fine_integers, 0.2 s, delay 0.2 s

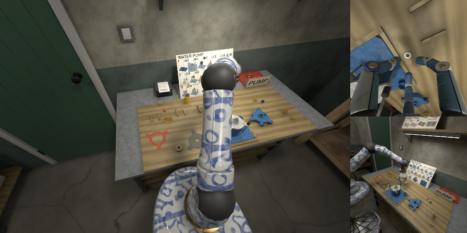R 509 -289 89, 0 0 -100, 55 -83 0, 39, tips 0 -27 147, 23 13 147, -24 14 146. Base. Camera 14 131 704, 62 -17 -77, -26 -97 0
50935,-28931,8895,30063,9049,-28,3860,0,-2742,14670,2318,1347,14659,-2388,1398,14637,0,0,0

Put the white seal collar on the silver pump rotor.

50940,-28932,5007,30121,8750,32,3870,0,-2814,14672,2401,1382,14668,-2413,1392,14671,-18,16,2
